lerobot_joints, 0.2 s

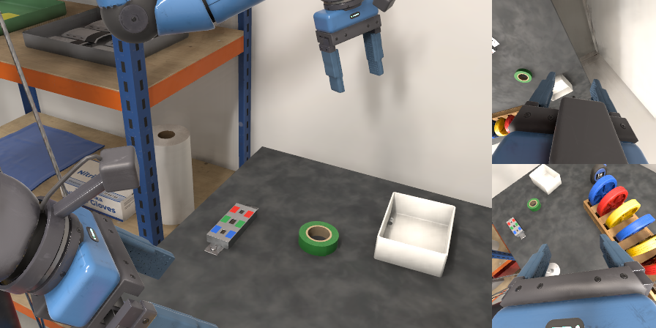R joints -3 -10 112 37 -74 123, 460 -70 989, 40 59 -70, 84 -54 3, 94. L joints 40 7 106 6 -99 106, 435 485 1003, 26 8 -96, 55 80 22, 70. Torso joints 815. Camera 674 -323 1330, -42 74 -52, 87 49 0
{"right_j1.pos": -2.6, "right_j2.pos": -10.3, "right_j3.pos": 112.2, "right_j4.pos": 36.5, "right_j5.pos": -73.9, "right_j6.pos": 123.3, "right_grip.pos": 100, "left_j1.pos": 40.1, "left_j2.pos": 7.5, "left_j3.pos": 106.2, "left_j4.pos": 5.9, "left_j5.pos": -99.0, "left_j6.pos": 106.1, "left_grip.pos": 74, "t1.pos": 815.3}

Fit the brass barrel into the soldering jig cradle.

{"right_j1.pos": -2.7, "right_j2.pos": -10.3, "right_j3.pos": 112.3, "right_j4.pos": 36.5, "right_j5.pos": -73.9, "right_j6.pos": 123.3, "right_grip.pos": 100, "left_j1.pos": 34.2, "left_j2.pos": 5.4, "left_j3.pos": 104.2, "left_j4.pos": 7.1, "left_j5.pos": -88.2, "left_j6.pos": 104.1, "left_grip.pos": 74, "t1.pos": 815.3}
